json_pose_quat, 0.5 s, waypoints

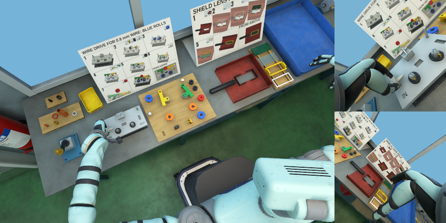R 320 -392 347, 0 0 -100, 100 0 0, 81, tips 13 -10 103, 18 89 104, 3 89 105. L 531 407 93, 1 -4 -100, -100 4 -1, 8, tips 13 -25 104, 13 -55 105, 5 -38 52. Base. Camera 243 240 966, 28 -13 -95, -42 -91 0
{"right": {"position": [0.320, -0.392, 0.347], "rotation": [0.001, 0.706, 0.708, 0.000], "gripper": 0.081, "thumb": [0.013, -0.010, 0.103], "index": [0.018, 0.089, 0.104], "middle": [0.003, 0.089, 0.105]}, "left": {"position": [0.531, 0.407, 0.093], "rotation": [0.011, 0.694, -0.719, 0.016], "gripper": 0.008, "thumb": [0.013, -0.025, 0.104], "index": [0.013, -0.055, 0.105], "middle": [0.005, -0.038, 0.052]}, "base": [0.000, 0.000, 0.000]}

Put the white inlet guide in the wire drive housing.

{"right": {"rotation": [0.000, 0.706, 0.708, 0.000]}, "left": {"gripper": 0.012, "thumb": [0.013, -0.022, 0.104], "index": [0.013, -0.057, 0.105]}}
